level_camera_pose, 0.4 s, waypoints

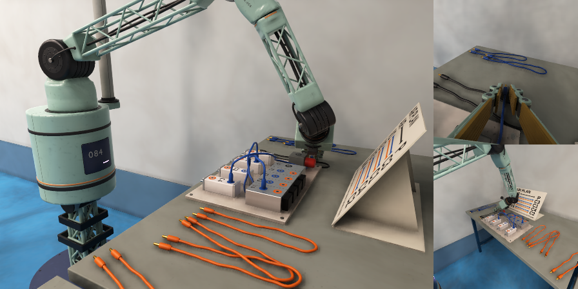R 376 380 1147, 25 59 77, 95 0 -31, 22. Base. Camera 1208, 0 29 96, 100 0 0
R594595537525559577595500469022 B500500500

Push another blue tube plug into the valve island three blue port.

R594595537525559577595500469000
